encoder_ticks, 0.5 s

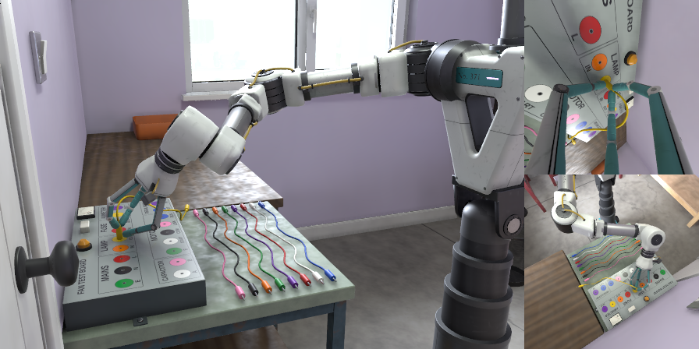R joints 85 33 -97 93 42 -90 112, 761 -245 87, 48 -45 -75, 51 -56 65, 11, tips 0 -20 199, 7 4 196, -6 4 196. Torso joints 313. Base. Camera 767 720 474, -31 -91 -29, -95 32 -1
3012,2422,941,3103,2527,1019,3321,11,0,-20,199,7,4,196,-6,4,196,313,0,0,2048

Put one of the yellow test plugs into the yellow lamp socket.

3001,2419,929,3098,2522,1032,3332,13,0,-20,199,-9,-3,190,9,-3,191,313,0,0,2048
